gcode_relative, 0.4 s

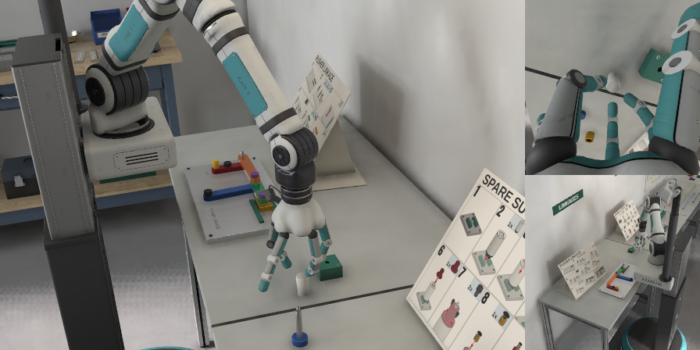R 348 -436 72, 0 0 -100, 80 -59 0, 38, tips 0 -27 146, 111 -36 131, 16 22 147, -16 22 146, -113 -36 129. Base. Camera 19 -1519 803, 21 88 -42, 96 -27 -7

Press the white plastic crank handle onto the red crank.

G91 G1 X0.3 Y-1.1 Z-0.8 A0.0 B-0.2 C0.5 S38.6
